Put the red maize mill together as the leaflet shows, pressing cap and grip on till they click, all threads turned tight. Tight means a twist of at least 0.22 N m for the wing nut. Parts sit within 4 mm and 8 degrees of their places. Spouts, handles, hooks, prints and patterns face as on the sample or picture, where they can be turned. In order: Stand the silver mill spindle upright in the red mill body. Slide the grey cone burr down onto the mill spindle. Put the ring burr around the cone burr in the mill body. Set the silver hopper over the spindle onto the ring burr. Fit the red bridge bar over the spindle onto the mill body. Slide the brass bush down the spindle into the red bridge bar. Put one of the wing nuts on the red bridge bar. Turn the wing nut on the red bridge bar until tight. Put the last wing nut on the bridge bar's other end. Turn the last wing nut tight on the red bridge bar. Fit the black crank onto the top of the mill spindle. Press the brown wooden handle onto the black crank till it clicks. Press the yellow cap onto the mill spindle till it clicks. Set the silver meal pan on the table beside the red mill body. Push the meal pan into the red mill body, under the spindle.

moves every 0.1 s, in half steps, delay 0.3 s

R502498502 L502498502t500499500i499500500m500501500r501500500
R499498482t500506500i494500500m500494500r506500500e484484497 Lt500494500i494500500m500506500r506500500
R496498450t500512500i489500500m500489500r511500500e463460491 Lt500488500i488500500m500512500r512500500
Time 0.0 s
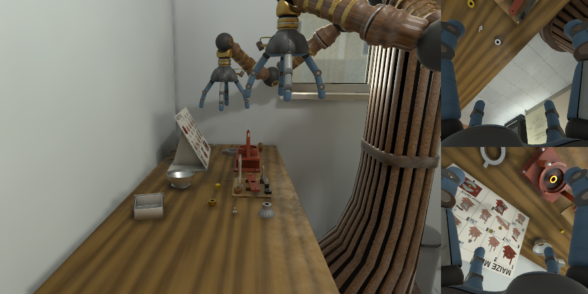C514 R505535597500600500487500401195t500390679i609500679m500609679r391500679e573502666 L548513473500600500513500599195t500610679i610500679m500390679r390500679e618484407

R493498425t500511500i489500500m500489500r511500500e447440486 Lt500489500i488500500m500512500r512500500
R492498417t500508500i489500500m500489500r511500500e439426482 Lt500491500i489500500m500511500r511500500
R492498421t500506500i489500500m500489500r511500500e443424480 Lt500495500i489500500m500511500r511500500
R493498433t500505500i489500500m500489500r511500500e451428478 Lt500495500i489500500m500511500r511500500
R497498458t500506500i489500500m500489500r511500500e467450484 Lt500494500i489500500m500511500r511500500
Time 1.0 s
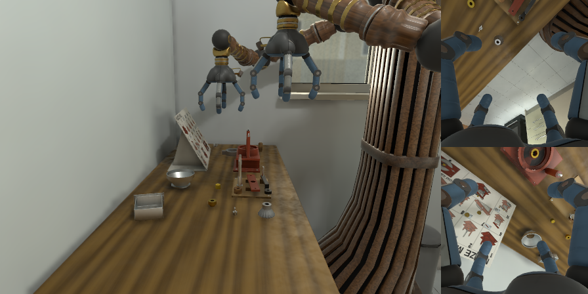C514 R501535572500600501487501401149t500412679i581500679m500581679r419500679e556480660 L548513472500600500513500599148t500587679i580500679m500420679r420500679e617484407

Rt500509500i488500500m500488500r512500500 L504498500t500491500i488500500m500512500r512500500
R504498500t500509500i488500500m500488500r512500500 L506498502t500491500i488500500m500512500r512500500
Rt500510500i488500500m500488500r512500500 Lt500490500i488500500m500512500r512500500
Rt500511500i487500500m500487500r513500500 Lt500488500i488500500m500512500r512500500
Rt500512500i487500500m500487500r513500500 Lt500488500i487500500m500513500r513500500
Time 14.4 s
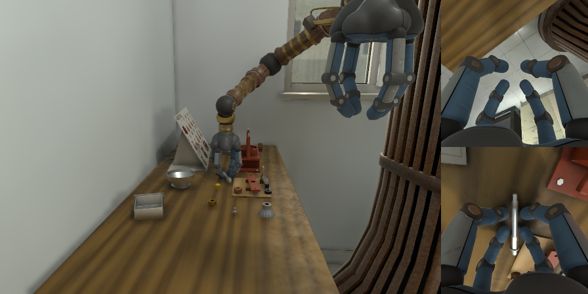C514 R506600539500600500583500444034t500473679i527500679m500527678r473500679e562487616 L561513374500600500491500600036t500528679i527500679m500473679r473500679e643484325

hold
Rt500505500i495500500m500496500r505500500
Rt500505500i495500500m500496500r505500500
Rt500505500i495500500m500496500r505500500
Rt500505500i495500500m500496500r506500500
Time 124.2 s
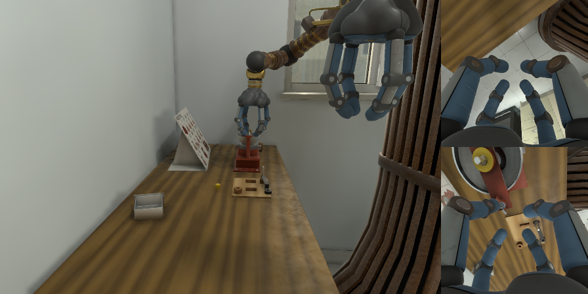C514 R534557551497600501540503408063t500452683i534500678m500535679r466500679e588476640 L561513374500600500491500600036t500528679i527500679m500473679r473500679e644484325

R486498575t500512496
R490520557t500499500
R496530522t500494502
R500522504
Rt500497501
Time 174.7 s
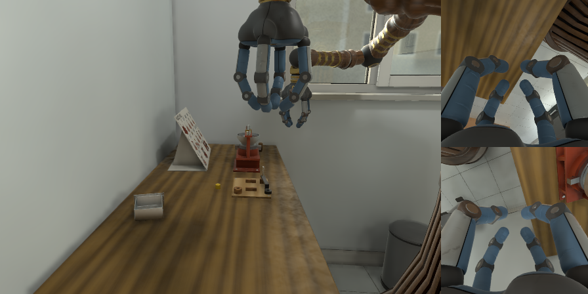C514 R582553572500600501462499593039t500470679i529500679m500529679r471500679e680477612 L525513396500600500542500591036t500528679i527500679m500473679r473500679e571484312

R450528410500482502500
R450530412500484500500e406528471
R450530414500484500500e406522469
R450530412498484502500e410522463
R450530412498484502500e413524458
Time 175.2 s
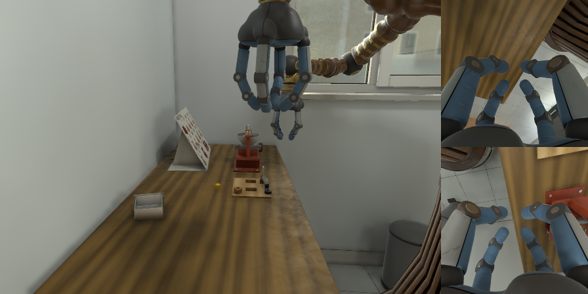C514 R566563545500600501447500585040t500470679i529500679m500530679r471500679e650488606 L525513395500600500542500591036t500528679i527500679m500473679r473500679e571484312

R450528412500484502500e413524452
R450530412500484502500e416520448
R454530418500484502500e424518446
R457530427500486502500e434516449
R466530439498488502500e449514456
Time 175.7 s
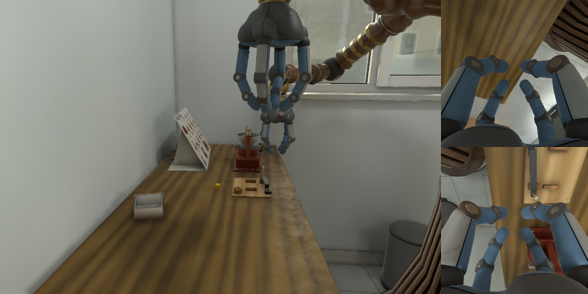C514 R553571523501600501435500576040t500470679i529500679m500530679r471500679e630493596 L525513395500600500542500591036t500528679i527500679m500473679r473500679e571484312

R475528454498490502500e463512463
R486526473e480510474
R495524490
R500514498
hold
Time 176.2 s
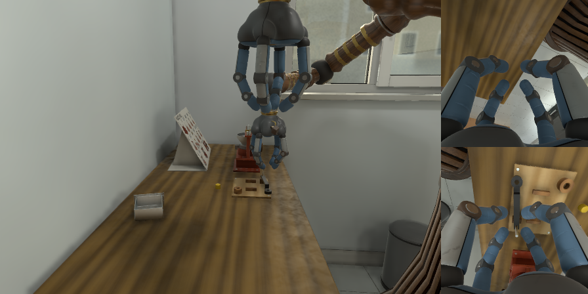C514 R543579505501600500427501568040t500470679i529500679m500530679r471500679e613497583 L525513395500600500542500591036t500528679i527500679m500473679r473500679e571484312

hold
hold
hold
R504498502
hold
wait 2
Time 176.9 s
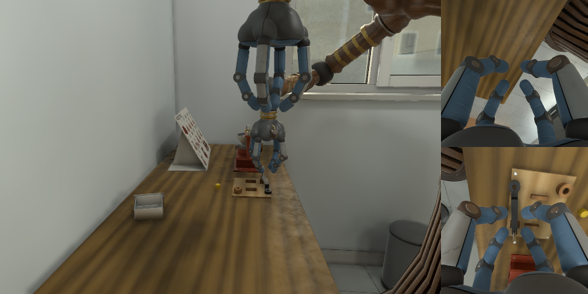C514 R543582505500600500427500569040t500470679i529500679m500530679r471500679e613498581 L525513395500600500542500591036t500528679i527500679m500473679r473500679e571484312

R502520502500498502500
R502542504
R502550502
R502546502e499514488
R504538502e499510490
R502528500e501508492
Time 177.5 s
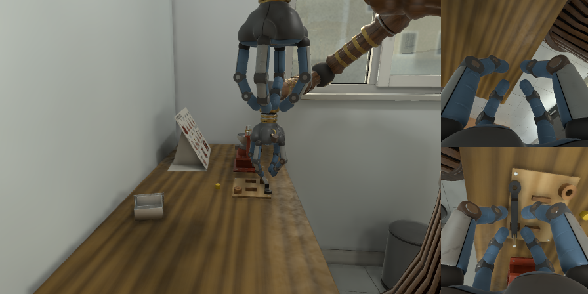C514 R543587505500600500426500568040t500470679i529500679m500530679r471500679e614500580 L525513395500600500542500591036t500528679i527500679m500473679r473500679e571484312

R502514500
hold
hold
Rt500503500i497500500m500497500r503500500
Rt500508500i492500500m500492500r509500500
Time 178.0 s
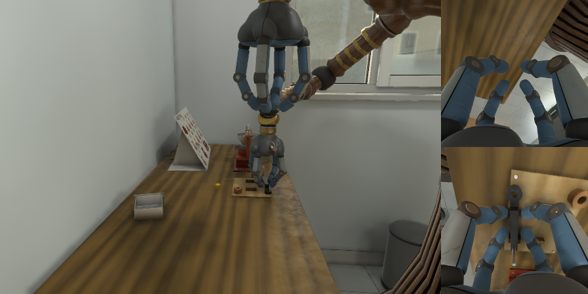C514 R543596505500600500427500568040t500470679i529500679m500530679r471500679e614503578 L525513395500600500542500591036t500528679i527500679m500473679r473500679e571484312

Rt500512500i488500500m500488500r513500500
Rt500512500i487500500m500487500r513500500
Rt500501499i498500498m500498498r503500498
Rt500502497i494498495m499494495r506501495
Rt500506494i489497491m498489491r511501491
Rt500508495i487498492m498488493r513502492
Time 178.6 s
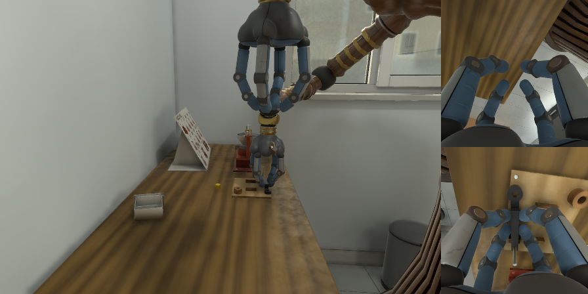C514 R543596505500600500427500568023t500480680i522501681m501522680r479500681e614503578 L525513395500600500542500591036t500528679i527500679m500473679r473500679e571484312

R504494500i488498493
R504480500r511503494
R502462502i489496494m497490495
R504440506r511504494
R507424517e496470526
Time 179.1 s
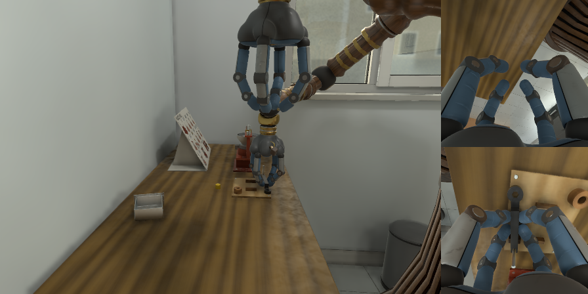C514 R543596505500600500427500568020t500480678i520502677m502520677r481498678e614503578 L525513395500600500542500591036t500528679i527500679m500473679r473500679e571484312

R515424543500502500500e513464541
R521432570500504498500e534464553
R528442588500506498500e548466556
R529452594i489495494m496490495r511505494e556466556
R529456598500504500500e558466554
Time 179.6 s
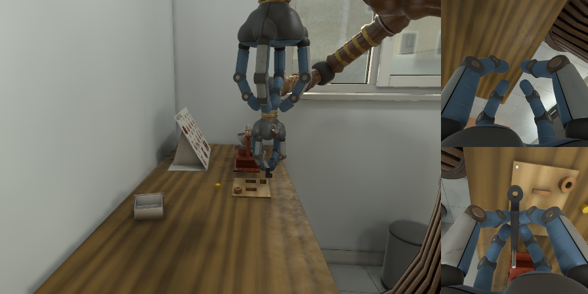C514 R544580509499600500427499568020t500480678i520502677m502520677r481499678e616497585 L525513395500600500542500591036t500528679i527500679m500473679r473500679e571484312

R529456596500506500500e559466548
R525456596500506498500i489494495e555464544
R517454597500504498500e547460538
R501454596500504498500e536462531
R485454595500504500500e520460526
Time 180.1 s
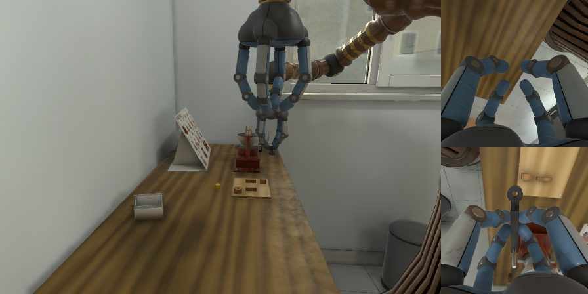C514 R551566535499600500430499572020t500480678i520501677m502520677r481499678e633488600 L525513395500600500542500591036t500528679i527500679m500473679r473500679e571484312

R471456592502504500500
R459454589502506500500t500508496i489493494m495490495r510506494
R456454587
R456456585500504500500e479462509
R458458581e477460508
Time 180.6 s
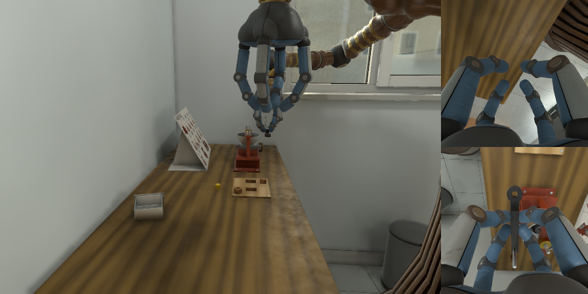C514 R549554561499600500433500574020t500480678i520501678m502520677r481499678e642477609 L525513395500600500542500591036t500528679i527500679m500473679r473500679e571484312

R462464575e476468504
R469480564e480480501
R476498548
R488512525
R498520506i489492494m494490495r510506495
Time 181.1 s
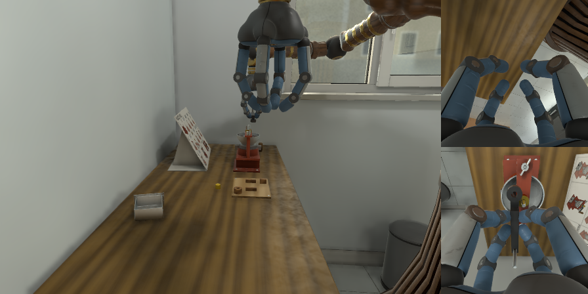C514 R537543583500600499435501576020t500480678i520501678m502520677r481499677e638467611 L525513395500600500542500591036t500528679i527500679m500473679r473500679e571484312

R502514500
R504504500
hold
hold
R508502499498510500500
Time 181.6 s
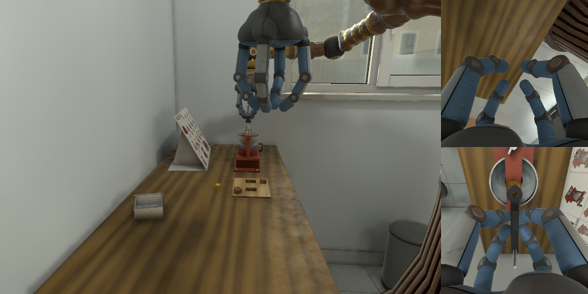C514 R533546590500600500435500576020t500480678i520501678m501520677r481499678e636468611 L525513395500600500542500591036t500528679i527500679m500473679r473500679e571484312

R512506499496520500500
R516508499496522502500
R516508499496520502500
R510510499498514500500
R504512498e496502498
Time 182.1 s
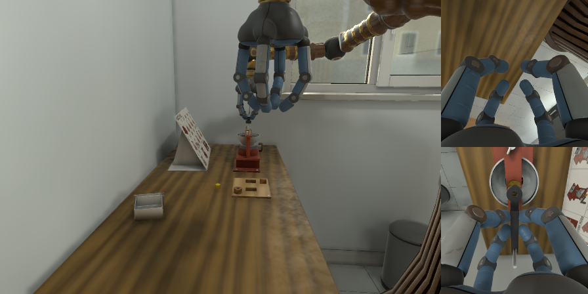C514 R534547590500600498441501581020t500480678i520501678m501520677r481499678e637470611 L525513395500600500542500591036t500528679i527500679m500473679r473500679e571484312

R502512498500500500500t501508495i488491493m493491495r510507494
R502510500
R502510500
R502508500
R502508500
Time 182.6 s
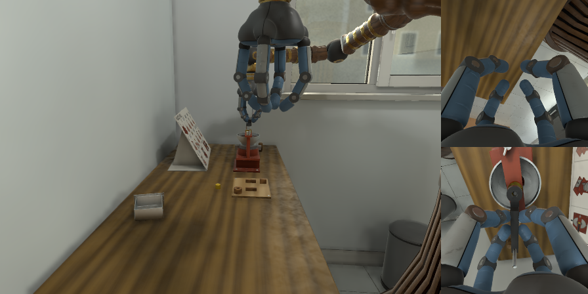C514 R536550590499600497450502586021t500480678i520501678m501520677r481499678e639472610 L525513395500600500542500591036t500528679i527500679m500473679r473500679e571484312

R502510500
R504510500
R502508500500498500500
R498502500500490500500
R496498500500482500500
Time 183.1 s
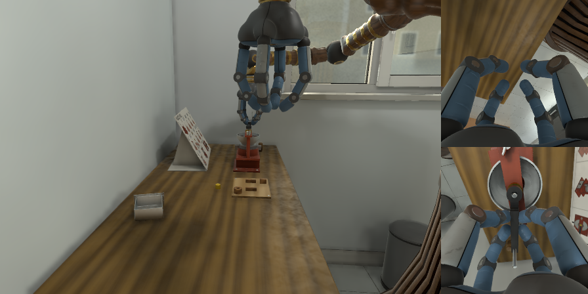C514 R536554590499600497449502586021t500480677i520501677m501520677r481499677e639474610 L525513395500600500542500591036t500528679i527500679m500473679r473500679e571484312

R494498502500480500500
R494498502500480500500
R496496502
R500496500500496502500
hold
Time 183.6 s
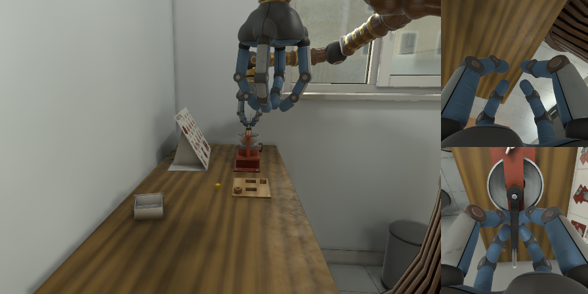C514 R535555590500600496440503580021t500480677i520501677m501520677r480499677e638474609 L525513395500600500542500591036t500528679i527500679m500473679r473500679e571484312

R504498500500500500500
Rt501506497i492496496m496493497r508504497e492492499
Rt500502499i497498499m498498499r503502499
Rt500499500i501500500m500501500r499500500
Rt500499500i501499500m500501500
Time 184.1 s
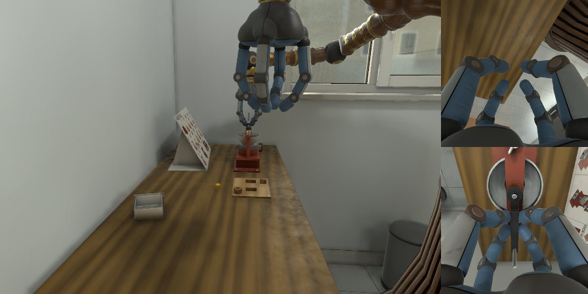C514 R534555590500600496436503577021t500480677i520501677m501520677r480499677e637473609 L525513395500600500542500591036t500528679i527500679m500473679r473500679e571484312

Rt500498500i502499500m500502500r498501500
Rt500498500i502499500m499502500r497501500
Rt500494500i507499500m499506500r493501500
Rt500493500i509498500m499507500r492501500
Rt500495501i506499501m499506501
